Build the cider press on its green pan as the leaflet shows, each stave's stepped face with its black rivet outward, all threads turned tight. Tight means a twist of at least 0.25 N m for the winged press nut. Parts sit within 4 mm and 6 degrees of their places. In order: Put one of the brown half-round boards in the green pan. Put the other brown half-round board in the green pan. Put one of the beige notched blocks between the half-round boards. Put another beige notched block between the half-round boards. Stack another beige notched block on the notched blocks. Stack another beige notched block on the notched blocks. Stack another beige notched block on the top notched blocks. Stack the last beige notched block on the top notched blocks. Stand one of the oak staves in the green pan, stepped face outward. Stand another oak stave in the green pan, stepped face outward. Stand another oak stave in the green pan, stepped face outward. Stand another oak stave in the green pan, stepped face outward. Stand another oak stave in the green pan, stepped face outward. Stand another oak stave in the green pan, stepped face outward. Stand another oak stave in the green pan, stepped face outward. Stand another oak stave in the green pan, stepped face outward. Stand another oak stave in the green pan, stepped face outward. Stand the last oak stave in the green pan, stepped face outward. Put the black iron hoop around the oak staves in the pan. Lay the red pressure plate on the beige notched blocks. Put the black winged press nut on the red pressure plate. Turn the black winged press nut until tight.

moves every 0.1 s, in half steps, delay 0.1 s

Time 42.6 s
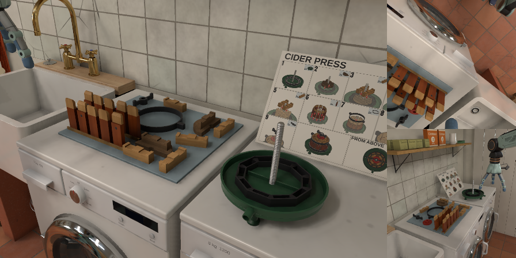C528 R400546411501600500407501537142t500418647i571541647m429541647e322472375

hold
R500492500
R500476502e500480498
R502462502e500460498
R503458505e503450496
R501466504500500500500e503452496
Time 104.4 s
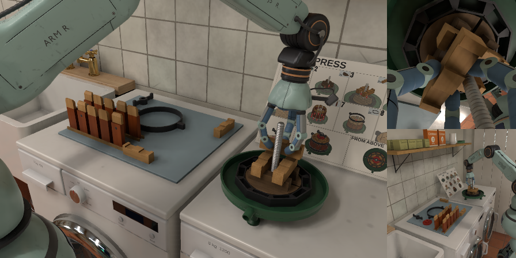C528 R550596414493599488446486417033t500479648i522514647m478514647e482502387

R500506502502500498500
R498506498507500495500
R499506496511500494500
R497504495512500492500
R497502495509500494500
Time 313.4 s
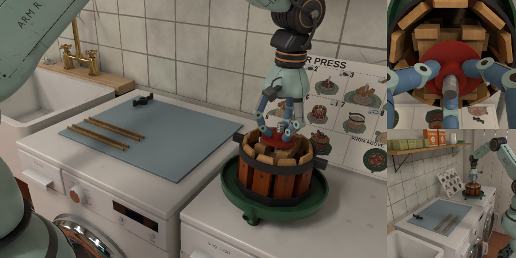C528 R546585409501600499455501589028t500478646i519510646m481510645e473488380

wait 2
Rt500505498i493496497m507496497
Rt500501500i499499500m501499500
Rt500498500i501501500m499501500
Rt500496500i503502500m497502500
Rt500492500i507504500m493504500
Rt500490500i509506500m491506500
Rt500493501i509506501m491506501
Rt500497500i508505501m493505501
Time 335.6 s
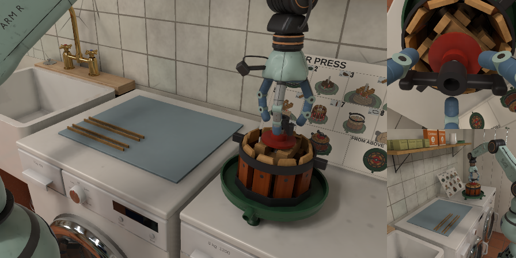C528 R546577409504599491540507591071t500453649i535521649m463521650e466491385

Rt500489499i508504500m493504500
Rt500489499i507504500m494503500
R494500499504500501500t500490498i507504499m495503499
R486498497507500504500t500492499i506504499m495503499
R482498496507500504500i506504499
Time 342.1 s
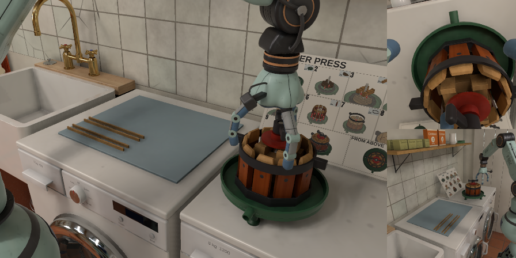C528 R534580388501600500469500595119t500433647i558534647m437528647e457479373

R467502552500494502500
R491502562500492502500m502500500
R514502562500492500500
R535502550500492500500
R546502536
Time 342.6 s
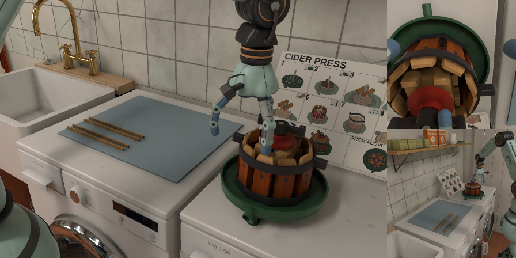C528 R528580401501600500464501593116t500433647i558534647m441523647e454479378

R543502519500496500500
R533500507500496500500
R520500500
hold
hold
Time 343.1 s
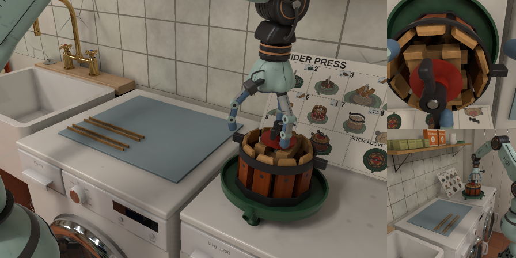C528 R537580406500600499460501592116t500433647i558534647m442525647e462485381

hold
R503500505500496500500t500512499i491495499m511502499
R507500507500492500500
R506500509500490500500t500510500i490494500m511500500
R508500510502488500500t500506500i495497500m505499500
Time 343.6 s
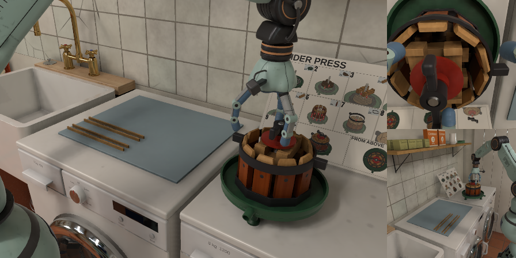C528 R538581406501600500457501590102t500442646i552530646m449527647e462486381

R508500510502488500500i495497500m505498500
R508502510500490500500t500504500i496497500
R505500507t500496500i497498500
Rt500501500i492495500m508495499
Ri498499500m501499500
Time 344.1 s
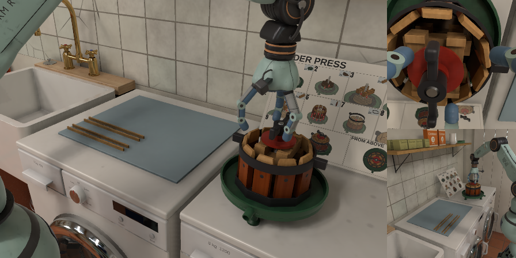C528 R540581409500600500449500586088t500448647i545526646m456526647e464487382

Rt500508500i494497500m506496500
R500500502500502500500t500503500i502501500m497502500
R501500504500516500500t500501500m497502500
R501500506500530500500
R500502508500536500500
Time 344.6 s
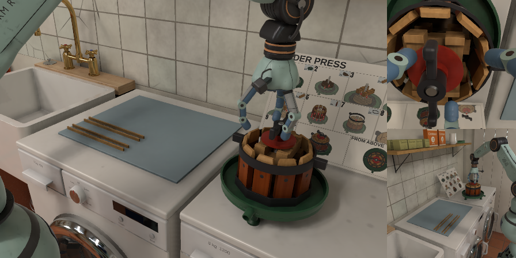C528 R540580409501600500454500589081t500451647i542524646m459524646e464488382

R500502508500538500500
R503500507500538500500
R503500507500538500500
R505500507500538500500
R505500507500538500500m499499500
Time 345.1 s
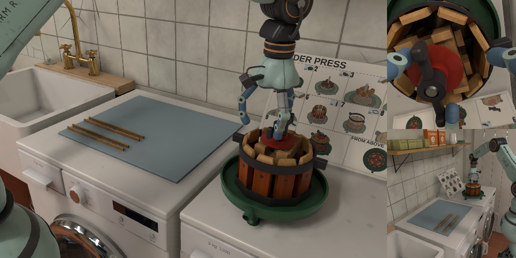C528 R540581411501600500487500599084t500450647i543525646m457526646e464488383

R505500507500538500500
R505500505500538500500
R505500505500538500500
R507500506500536500500
R507500506500538500500
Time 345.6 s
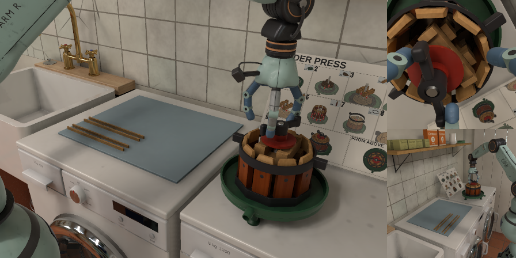C528 R542581413500600500523500597084t500450647i543525646m457526646e465490384

R505500505500538500500
R505500505500538500500m498498501
R507502504500538500500
R508502502500538500500
R508500502500538498500m499498500
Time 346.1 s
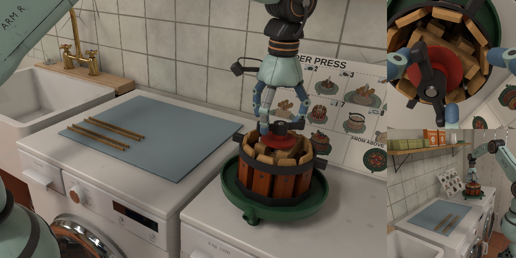C528 R543581415500600500556500583084t500450647i543525646m456526647e467492385

R508500502500538500500
R508500500500538500500
R508502500500538500500
R508500500502538500500m498496499
R507500497502530500500m497496499
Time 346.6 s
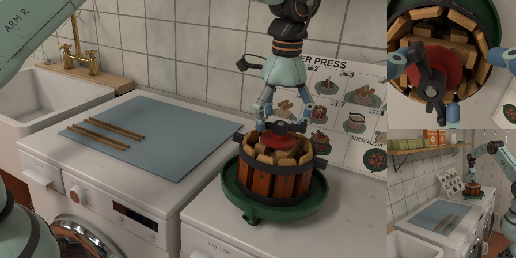C528 R546581416501600500581500558084t500449647i543525646m458527647e468493386

R503502496500520500500t500502500m496495499
R500502498500514500500m494495500
R500500500500496500500t500503500m492495500
hold
Rt500504500m492495500
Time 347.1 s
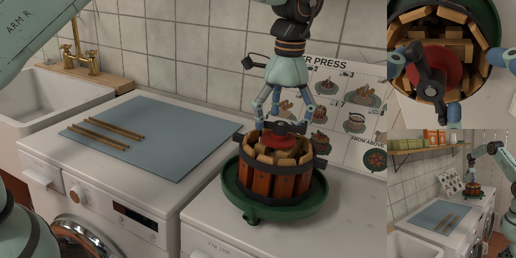C528 R547581415501600500589499545084t500448647i543525646m461527646e469494386

Rm493496500
Rm493496500
R498498498502498500500t500495500i508505500m485501500
R496496497502486500500t500487500i512507500m478505499
R495490497500480500500t500485499m476506498
R496474497500486500500t500491500i507504500m481506497
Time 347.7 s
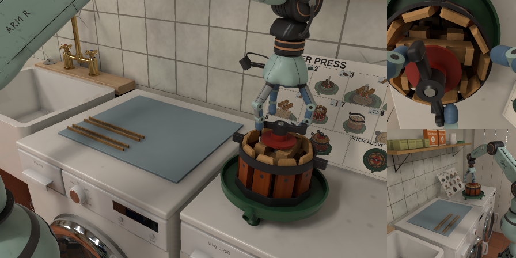C528 R546580416501600500585499553096t500444647i549528647m450526647e469494386

R498456498
R496436497t500501500m497502499
R485426493m509500501
R459424481m512500502
R433430470
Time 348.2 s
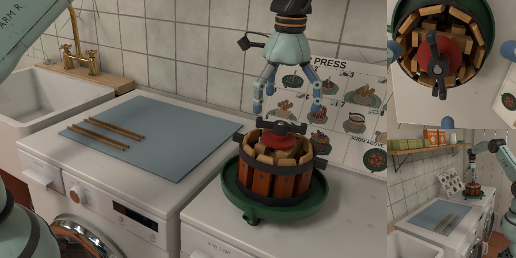C528 R545569415501600500581499558119t500436647i555532647m433533645e465489384

R416446460
R416462460
R425472466
R437478471
R451482478
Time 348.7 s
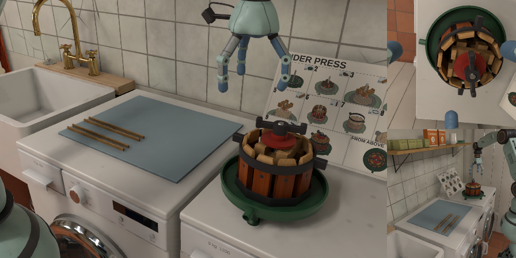C528 R524553405501600500581499558112t500436646i555532647m444532647e444472376

R466488485
R485494493
hold
hold
hold
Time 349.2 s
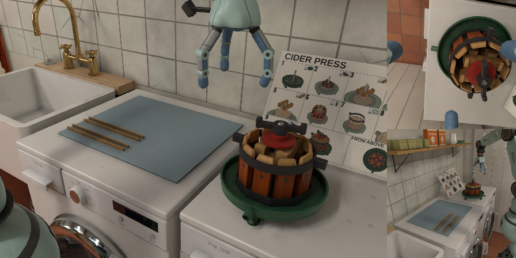C528 R516551402501600500581499558112t500436646i555532647m444532647e437469373

hold
hold
hold
hold
hold
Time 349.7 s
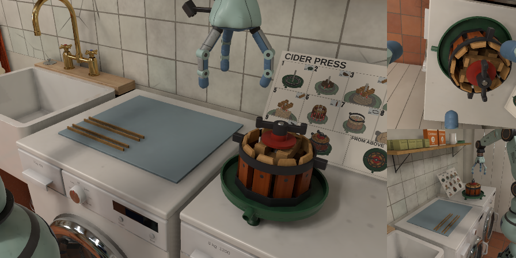C528 R516551402501600500581499558112t500436646i555532647m444532647e437469373

hold
hold
hold
hold
hold
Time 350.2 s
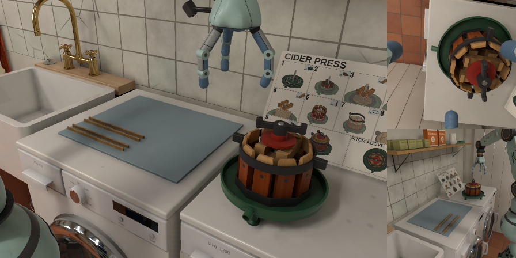C528 R516551402501600500581500558112t500436646i555532647m444532647e437469373

done
